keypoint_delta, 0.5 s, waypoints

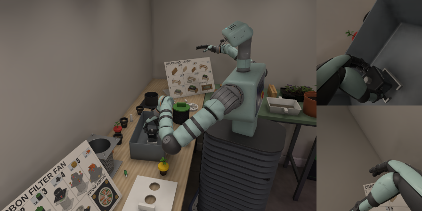R 316 441 1729, -92 15 -36, -37 -5 93, 81, tips 13 -10 103, 18 89 104, 3 90 105. L -38 760 1110, 9 98 -18, 98 -12 -17, 44, tips 13 -12 105, 20 -68 105, 6 -69 105. Base. Camera 829, 0 47 88, 100 1 0

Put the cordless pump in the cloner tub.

R500500500500499499500500499 L500509500487502503514499498t502473493i499515498m499514497 B500500500
